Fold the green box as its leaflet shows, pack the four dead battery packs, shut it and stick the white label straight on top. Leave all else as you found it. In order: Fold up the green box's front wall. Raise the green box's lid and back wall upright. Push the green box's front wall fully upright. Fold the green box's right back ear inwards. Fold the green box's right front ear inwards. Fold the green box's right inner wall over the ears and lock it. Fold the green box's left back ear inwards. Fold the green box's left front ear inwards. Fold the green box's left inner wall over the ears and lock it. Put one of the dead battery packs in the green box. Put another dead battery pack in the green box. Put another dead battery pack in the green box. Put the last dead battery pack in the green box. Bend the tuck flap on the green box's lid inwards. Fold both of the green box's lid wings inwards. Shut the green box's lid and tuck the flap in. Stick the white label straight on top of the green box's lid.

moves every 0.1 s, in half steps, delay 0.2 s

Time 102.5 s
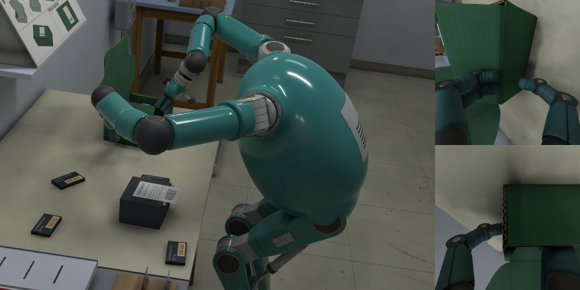C528 R474738752450586508485500401005t500488628i512510629m488509629e513671820 L450727697513571569487570430030t500526630i512479627m488479627e483678593

L506504528442502510500i500491507m500492506
L503508518445500510500i500492506m500493505
L500510507456498509500m500495503
L498516501468498507500
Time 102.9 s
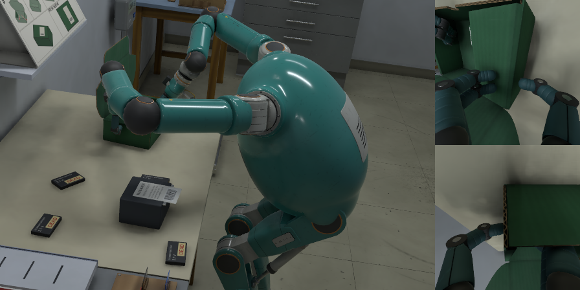C528 R474738752450586507485500401005t500488628i512510629m488509629e513671820 L451727701509591540482541410035t500526630i512474632m488475631e474673606

L496524501475500504500i500499500
L494530499480500503500i500501499m500500501e487494535
L494532499480500503500i500502499m500501500
L499530498480500503500i500504498m500502499
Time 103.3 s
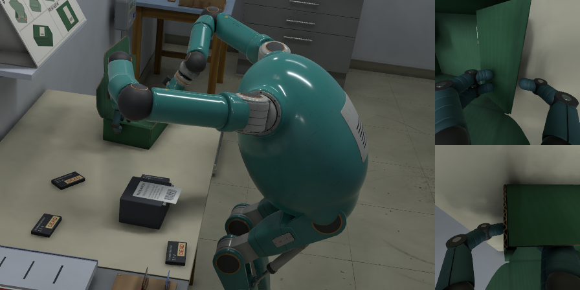C528 R474738752450586507485500401005t500488628i512510629m488509629e513671820 L450731702503598517481518403038t500526629i512471633m488471633e468669619

L499528498482500503500m500503499
L499524498485500504500t500497500i500502498m500495501
L498510497488500501500
L499498496490500500500
